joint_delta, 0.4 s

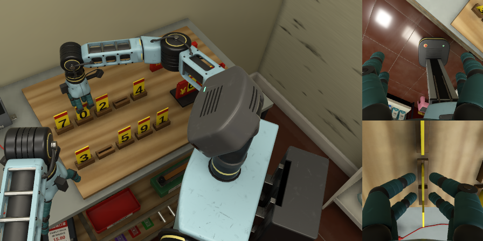R joints 82 38 -84 72 -96 88 68, 573 -241 105, 0 0 -100, -82 57 0, 19, tips 18 -18 131, 19 18 131, -19 18 131, -19 -18 131. L joints 132 49 -103 114 -57 97 -26, 378 163 333, 0 0 -100, 0 -100 0, 112, tips 19 66 131, 19 -66 131, -19 -66 131, -19 66 131. Torso joints 702. Base. Camera 61 410 1115, 14 -58 -80, -93 -35 9

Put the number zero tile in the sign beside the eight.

R499501500501499498501492t500504500i500496500m500495500r500505500 B500500500
